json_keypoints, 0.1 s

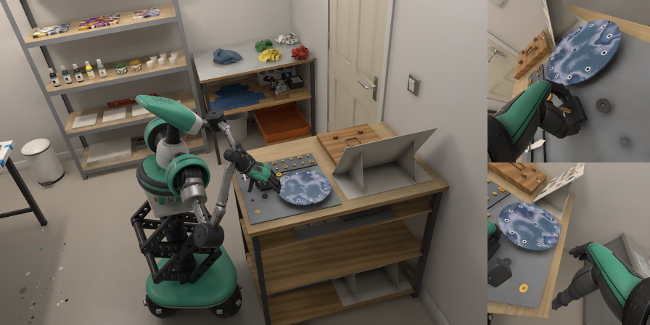R 331 -433 181, 0 1 -100, 91 -42 0, 96, tips 15 -12 123, 21 106 124, 4 106 125, -13 107 122, -28 104 102. L 422 -247 32, 0 0 -100, -98 20 0, 50, tips 15 -13 125, 24 -78 125, 6 -79 125, -10 -40 62, -21 -39 56. Base. Camera -164 -1592 1246, 28 76 -59, 90 -42 -12
{"right": {"points": [331.4, -433.9, 300.7, 278.8, -408.6, 180.9, 383.8, -457.9, 180.5], "thumb": [15.0, -12.0, 123.1], "index": [21.1, 105.7, 124.2], "middle": [4.0, 106.3, 125.3], "ring": [-12.5, 106.7, 121.6], "little": [-28.1, 104.4, 102.2]}, "left": {"points": [422.4, -247.3, 151.9, 387.5, -240.1, 32.1, 456.6, -254.1, 31.8], "thumb": [15.3, -13.2, 124.6], "index": [23.9, -78.3, 125.4], "middle": [6.1, -79.0, 125.3], "ring": [-9.9, -40.1, 61.7], "little": [-20.7, -39.3, 55.8]}, "base": [0.0, 0.0, 0.000]}

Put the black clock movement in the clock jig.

{"right": {"points": [331.3, -433.8, 300.7, 278.7, -408.5, 180.9, 383.7, -457.8, 180.6], "thumb": [14.9, -12.0, 123.1], "middle": [3.9, 106.3, 125.3], "ring": [-12.6, 106.7, 121.6]}, "left": {"points": [422.5, -247.3, 153.3, 394.7, -241.5, 33.4, 449.5, -252.6, 33.2], "thumb": [17.4, -40.1, 119.5], "index": [22.7, -63.6, 123.4], "middle": [6.2, -64.4, 122.4], "ring": [-9.9, -40.1, 58.7], "little": [-20.7, -39.3, 53.8]}, "base": [0.0, -0.1, 0.000]}
